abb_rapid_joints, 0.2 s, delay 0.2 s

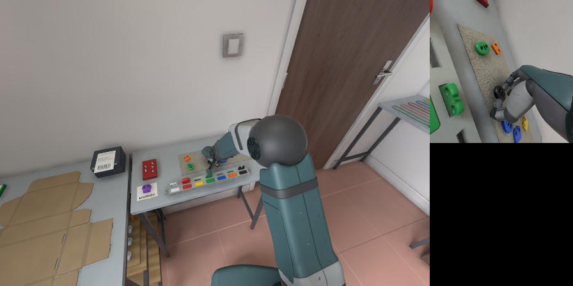R joints -27 35 108 -4 -27, 590 267 1, 22 -19 -96, 67 74 0, 14, tips 17 26 106, 17 66 108, 6 44 71. Torso joints 507. Base. Head 7 44. Camera 22 183 683, 71 9 -69, 12 -99 0
MoveAbsJ [-26.9,35.4,107.7,-3.6,-26.7], vmax, fine, tool0;
g_MoveTo 13.9;
Set_thumb [16.7,25.9,105.7];
Set_index [17.5,65.9,107.6];
Set_middle [6.1,43.8,70.9];
Set_torso [507.2];
Set_base [0.0,0.0,0.0];
Set_head [7.1,43.9];

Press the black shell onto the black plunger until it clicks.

MoveAbsJ [-25.8,35.2,107.7,-0.5,8.4], vmax, fine, tool0;
g_MoveTo 12.2;
Set_thumb [17.7,27.1,105.6];
Set_index [17.6,64.3,107.1];
Set_middle [6.1,43.7,68.6];
